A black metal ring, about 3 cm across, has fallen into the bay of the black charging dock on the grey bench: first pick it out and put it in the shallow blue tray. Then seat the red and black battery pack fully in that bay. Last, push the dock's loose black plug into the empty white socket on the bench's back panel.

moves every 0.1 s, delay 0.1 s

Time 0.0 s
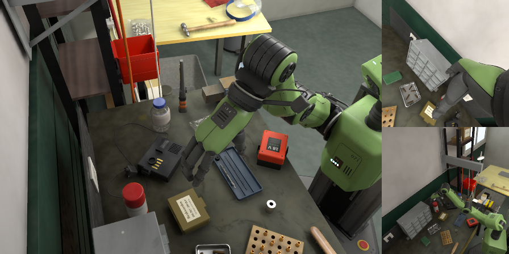C549 R513635344500600500418500442096t515488623i521606624m504606625r487607622e561643395

hold
Rm500498500
Ri498500500m500481499r500489501
Ri496500500m500456485r500458494
Ri495500500m502445462r502437467
Rm502459456r503450448
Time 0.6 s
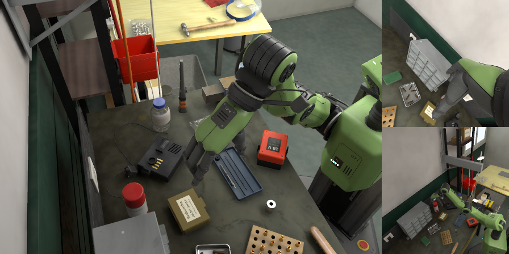C549 R513635344500600500418500443086t515488623i518605624m504572617r487577620e561643395

Ri498500500m502483469
Rr501496479
Rm500499494r500499493
Rm500500496r500500495
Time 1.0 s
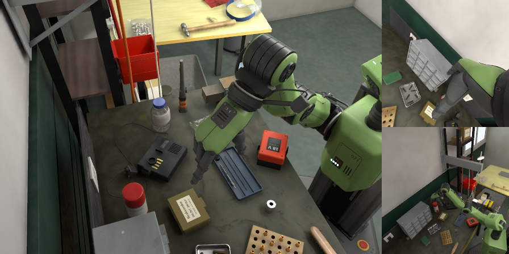C549 R513635344500600500418500443072t515488623i516605624m506544578r490540570e561643395

R500499500m500500497
R500496500r500501498e500496500
R500492500e499493499
R500488500e499489499
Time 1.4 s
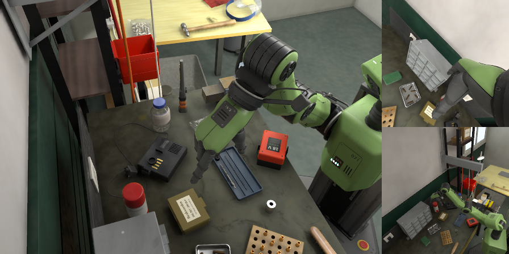C549 R513634344500600500418500443072t515488623i515605624m506544575r490540566e561642395

R500485500e500485500
R500481500e501481500
R500477500e503475502
R500474499e506470504
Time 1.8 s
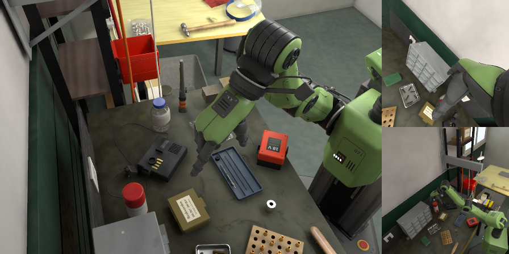C549 R513627344500600500418500443072t515488623i515605624m506544575r490540566e561636395

R500471499e509466506
R500473499e505470504
R500475500e502475501
R499476499e500477500
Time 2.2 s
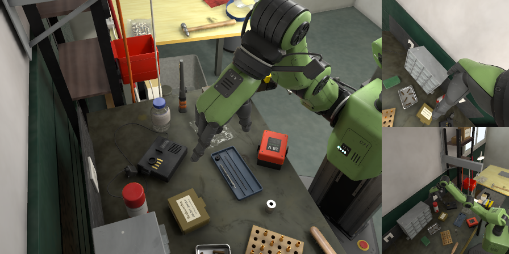C549 R513616344499600500418499443072t515488623i515605624m506544575r490540566e564623396

R499476499e500477500
R500474500e502475501
R500475500e501476501
R500475500e501476501
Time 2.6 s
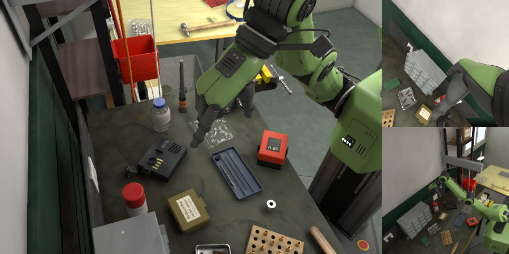C549 R513606344499600500418499443072t515488623i515605624m506544575r490540566e564613396

R499476499e500477500
R499476499e501476501
R500475499e501476501
R500475499e501476501
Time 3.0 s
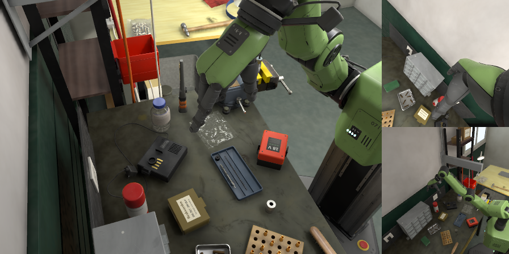C549 R513596344499600500418499443072t515488623i515605624m506544575r490540566e564603397

R500476499e499478499
R500476499e499478500
R499476500e500477500
R500476500e501476501
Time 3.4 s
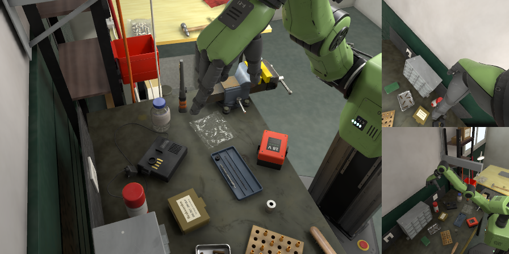C549 R513586344499600500418499443072t515488623i515605624m506544575r490540566e564593396

R500475500e500476500
R500476499e500477500
R500475499e501476501
R500476499e500477500
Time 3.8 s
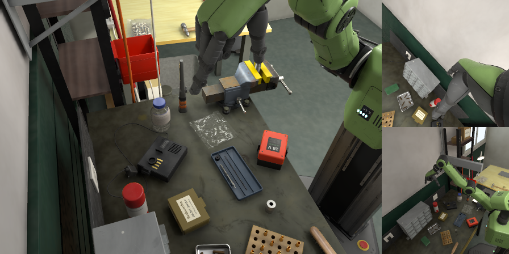C549 R513576344499600500418499443072t515488623i515605624m506544575r490540566e564583396

R500475500e500477500
R499476500e500477500
R499475500e501475501
R500475500e501475501
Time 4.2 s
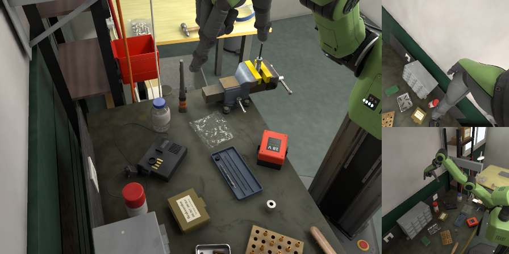C549 R513566344499600500418499443072t515488623i515605624m506544575r490540566e564573396

R500476499e500477500
R500476499e500478500
R500477499e499479499
R500479500e495483497
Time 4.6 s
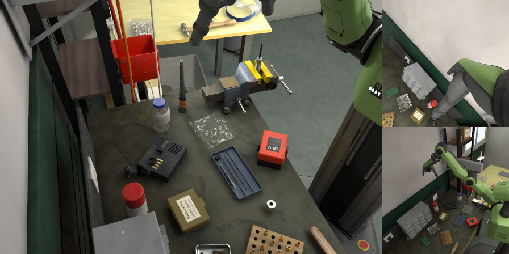C549 R513556344499600500418499443072t515488623i515605624m506544575r490540566e564563396

R500483500e491490494
R499487500e494492496
R499492500e498493499
R500495500e500495500
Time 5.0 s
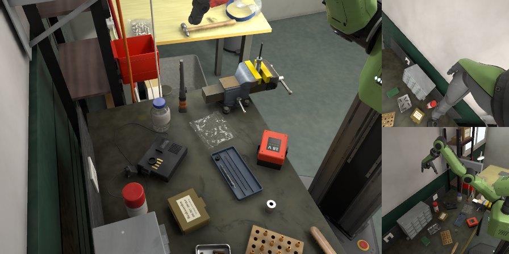C549 R513550344500600500418500442072t515488623i515605624m506544575r490540566e561558395

Re500498500
hold
hold
R499504501501501498500t500504501i500496501
R498509503502501496500t500512501i500489501
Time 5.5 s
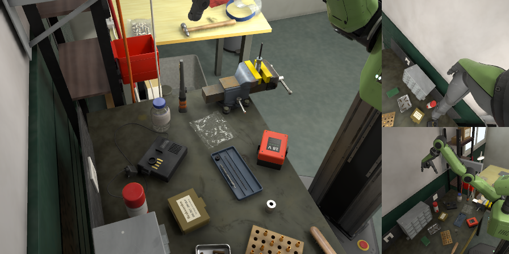C549 R513549344500600500418500443072t515488623i515605624m506544575r490540566e561556395

R494517506504502494500i500488501
R489525509506503491500t500511499i500487495
R485535512508505487500t500510494i500487488
R482542514508505486500t500513486i500487483e491503507
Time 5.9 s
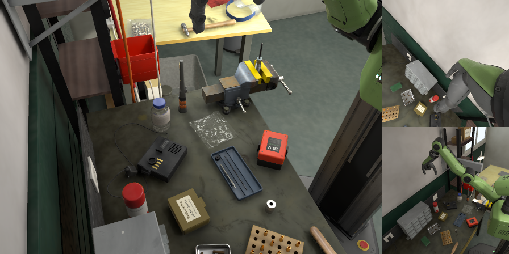C549 R511555346509599505417510445052t515500624i516591624m506544575r490540566e559558395

R480547515508505486500t501512484i501491487e486507506
R479549515508504486500t500505491i500497494e484511506
R479549514507504487500t500503496i500501500
R479549515506504488500t500504498i501497499m500500499r500500499
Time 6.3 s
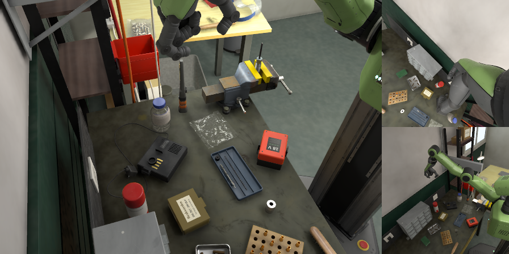C549 R504574353530594515418533454030t516515609i516577607m506544575r490540566e553561398

R479549515505504489500t500502498i500498500r500500501
R479549515504504490500t500503499i500496498r500500499
R479550515504504491500t500500499i499501500r500500501
R479550514504504491500i500501500
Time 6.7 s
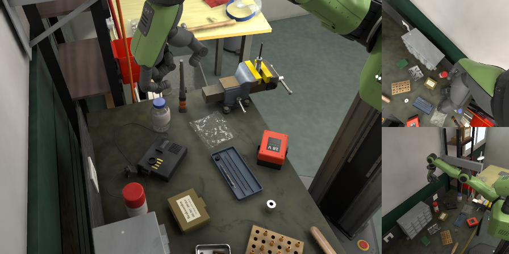C549 R495594360546587520422550461026t516518607i516575607m506544574r490540566e545568400

R480549514503504493500m500500501
R480549515503504494500
R481548516503504495500e481542504
R481550516503504497500e480550503
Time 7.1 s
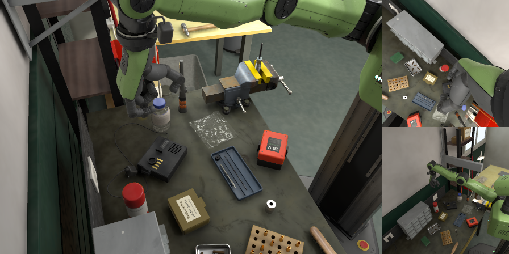C549 R487615366556580521427560468027t516518606i516576607m506544574r490540567e537581402

R482550516503505498500e484550505
R483550517503505499500
R485549518502505501500
R486549519502505502500
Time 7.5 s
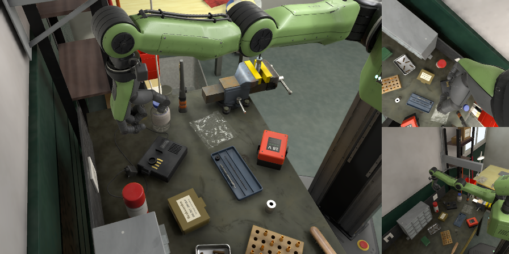C549 R480636373561577520427564476027t516518606i516576607m506544575r490540567e530601404

R488549520503505503500
R489550521503505505500
R491550521502505507500
R492549522502506509500
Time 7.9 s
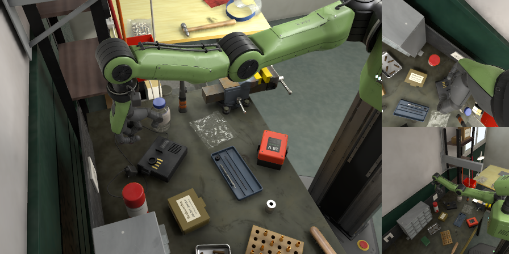C549 R474656381559579518423562484027t516518606i516576607m506544575r490540567e527622408

R494548522502506511500
R496548523501506513500
R497548523501506515500
R498546523500506516500
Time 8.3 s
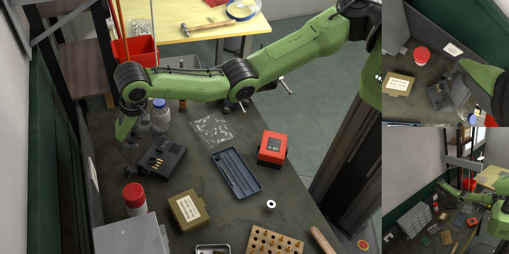C549 R471677390548586516413549492027t516518606i516576607m506544575r490540567e531646416

R499543522499506517500
R500540520498505518500
R501536517496504518500
R502532514495503517500
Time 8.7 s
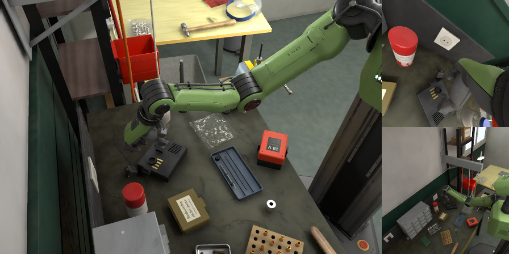C549 R469696399527596512404527499027t516518606i516576607m506544575r490540567e541667428

R503526510494502515500
R504520506494501512500
R503514503495501509500
R502509502497501506500
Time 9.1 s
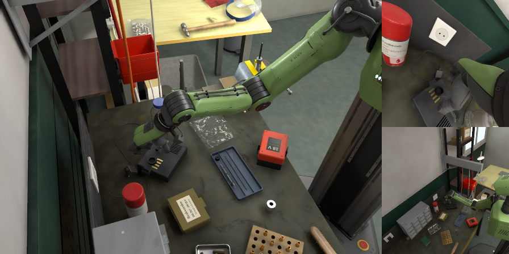C549 R470707404505600504400505501027t516518606i516576607m506544575r490540567e552679440

R501504501498500503500
hold
hold
hold
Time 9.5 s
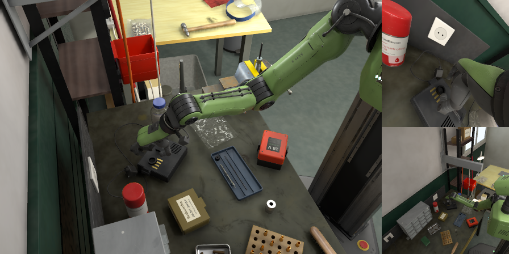C549 R470710404499600500400499502027t516518606i516576607m506544575r490540567e555681443

R500502500
R499504501
R499506501
R499506501
R499506501
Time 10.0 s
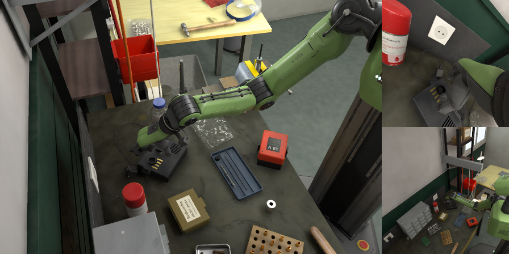C549 R470711404500600500400500502027t516518606i516576607m506544575r490540567e555681443

R500506501
R500506501
R499506501
R499505501
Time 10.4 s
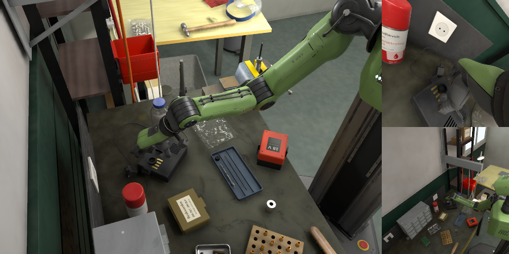C549 R470714405500600500400500502027t516518606i516576607m506544575r490540567e555682443

R500506501
R500506500
R500506500
R500505500
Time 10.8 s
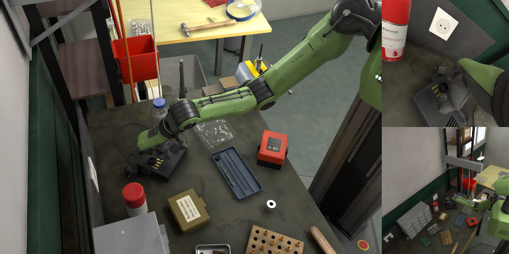C549 R469716405500600500400500502027t516518606i516576607m506544575r490540567e556682443

R500506500
R500506500
R500506500500500499500
R500506500
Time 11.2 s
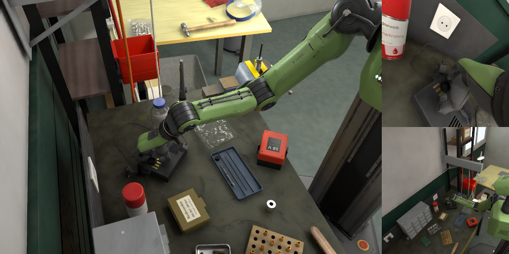C549 R469719405500600500400500502027t516518606i516576607m506544575r490540567e556682443

R500507500i500500501
R500500500
Rt501500500
R499501501500500500500
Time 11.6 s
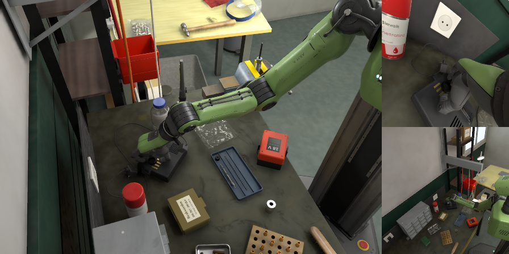C549 R469719405500600500400500502027t516518606i516576607m506544575r490540567e556682443

hold
hold
Ri500502501
R500501500t500505500i500496501
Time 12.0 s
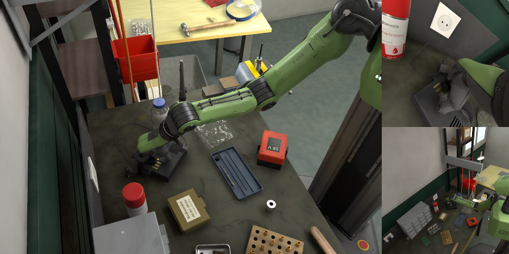C549 R469719405500600500400500502026t516518606i517575607m506544575r490540567e556682443

Ri500495500
hold
Ri501495500
R501500500i500495500
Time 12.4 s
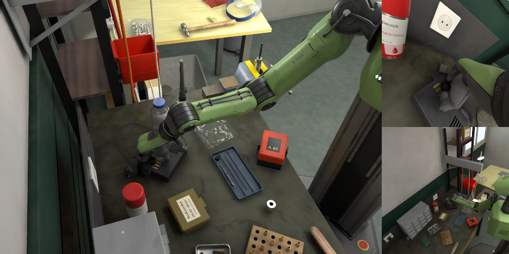C549 R469719405500600500400500502020t516522606i517570607m506544575r490540567e556682443

Rt500501500i500496501
R500500500t501503500i501496500
Rt501504500i501495500
Rt500501500i500499500r500500499
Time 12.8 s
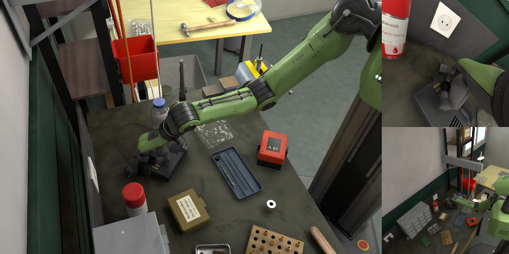C549 R469719405500600500400500502016t517524607i518566608m506544575r490540567e556682443

Rt500502499i500498499m500500498r500500498
Rt500505498i500496498m500500497r500500497
Rt500506498i501495498m500500497r500500497
Rt500506498i501493498m500500497r500500497
Rm500500497r500500497
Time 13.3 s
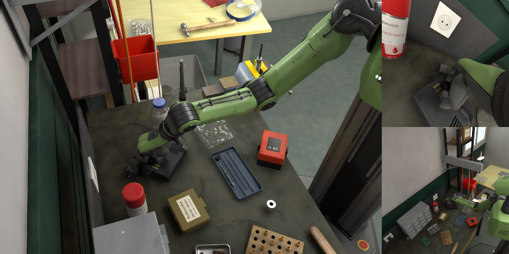C549 R469719405500600500400500502014t517526606i518566607m506544572r490540563e556682443

Rm500500497r500500497
Rm500500497r500500497
hold
Rm500500497r500501497
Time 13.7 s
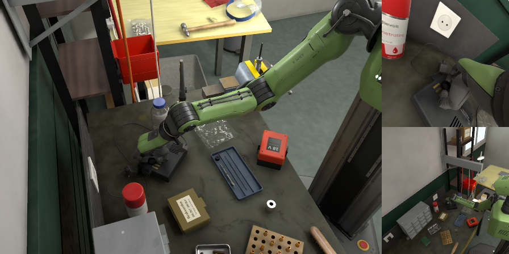C549 R469719405500600500400500502014t517526607i517566608m506544568r490540559e556682443

hold
Rm500500497
Rm500501497r500501499
hold
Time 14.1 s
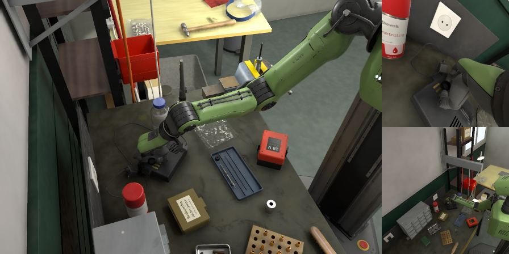C549 R469719405500600500400500502014t517526607i517566608m506544564r490541557e556682443

hold
R500496500500501500500r500501499
R500490500
R503481500501501500500
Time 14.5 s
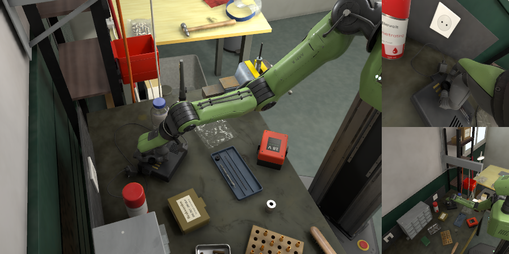C549 R469718405500600500400500502014t517526607i517566608m506545563r490543556e556682443

R509475500
R525476500502498499500
R541483501503496498500
R552492501503494497500
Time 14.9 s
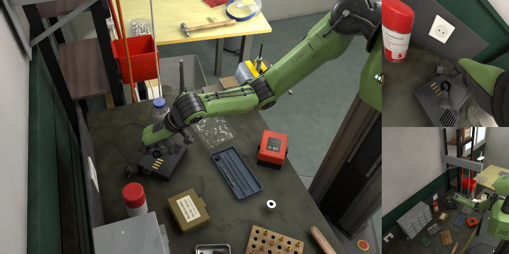C549 R476709405501600502400501501014t517526607i517566608m506545563r490543556e557683445

R556499501503493497500
R557503501502492497500
R558505501501492497500
R558505501500491497500
